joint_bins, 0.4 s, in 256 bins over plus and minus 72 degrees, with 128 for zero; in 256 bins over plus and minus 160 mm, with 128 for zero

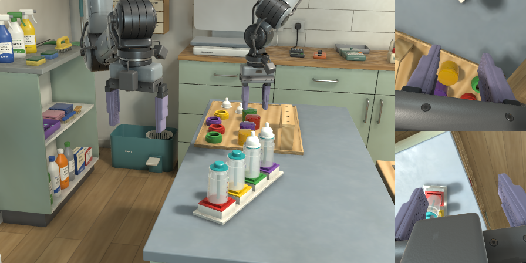R joints 1 1 30 114 0 -116 40, 369 -436 282, 0 0 -100, -94 -35 0, 94. L joints 66 27 -107 108 -69 -29 -57, 323 101 186, 1 0 -100, -71 -70 -1, 50. Torso joints 719. Base. Camera 1040 -1088 605, -58 74 -35, 78 62 2

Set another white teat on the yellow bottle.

128 128 128 128 128 128 128 255 123 152 119 144 141 116 123 136 128 128 128 128
